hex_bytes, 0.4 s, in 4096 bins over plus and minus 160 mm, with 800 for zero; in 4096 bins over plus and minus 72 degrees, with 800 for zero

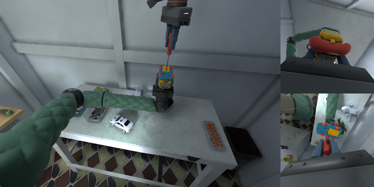R 118 138 468, 0 100 1, -34 -1 94, 22. L 123 292 490, 0 -100 0, -99 0 16, 57. Base. Head 9 39. Camera 689, 0 64 77, 100 0 0

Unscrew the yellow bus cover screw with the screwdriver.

7FA7FE81C7FA7FF7ECFFF8057FA7FD80080080091A800800800800800
